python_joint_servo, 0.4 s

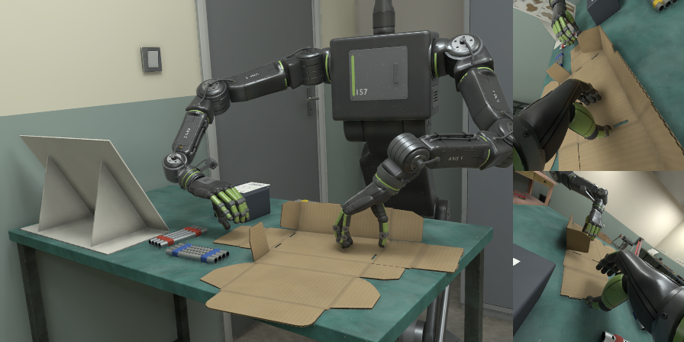R joints 72 53 -109 63 -6 58 70, 493 -263 37, 3 45 -89, 28 85 44, 60, tips 15 9 124, 21 84 125, 4 84 125, -12 85 122, -28 87 109. L joints 45 23 -50 77 73 -73 -52, 496 65 18, 0 4 -100, -7 100 4, 58, tips 15 -9 125, 21 -81 125, 5 -83 125, -12 -85 121, -26 -84 111. Torso joints 422. Base. Camera 1549 375 399, -86 -46 -19, -46 88 -6
right.servo_j([1.254, 0.933, -1.911, 1.094, -0.097, 1.017, 1.219])
right.gripper.move(0.060)
right.move_thumb(0.015, 0.009, 0.124)
right.move_index(0.021, 0.084, 0.125)
right.move_middle(0.004, 0.084, 0.125)
right.move_ring(-0.012, 0.085, 0.122)
right.move_little(-0.028, 0.087, 0.109)
left.servo_j([0.794, 0.399, -0.868, 1.345, 1.278, -1.278, -0.903])
left.gripper.move(0.058)
left.move_thumb(0.015, -0.009, 0.125)
left.move_index(0.021, -0.081, 0.125)
left.move_middle(0.005, -0.083, 0.125)
left.move_ring(-0.012, -0.085, 0.121)
left.move_little(-0.026, -0.084, 0.111)
torso.move(0.422)
base.move(0.000, 0.000, 0.000)

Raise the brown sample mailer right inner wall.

right.servo_j([1.249, 0.928, -1.910, 1.083, -0.095, 1.022, 1.217])
right.move_thumb(0.015, 0.010, 0.125)
right.move_index(0.021, 0.085, 0.125)
left.servo_j([0.789, 0.381, -0.897, 1.312, 1.247, -1.278, -0.906])
left.gripper.move(0.066)
left.move_index(0.024, -0.091, 0.126)
left.move_middle(0.004, -0.089, 0.127)
left.move_little(-0.027, -0.087, 0.109)
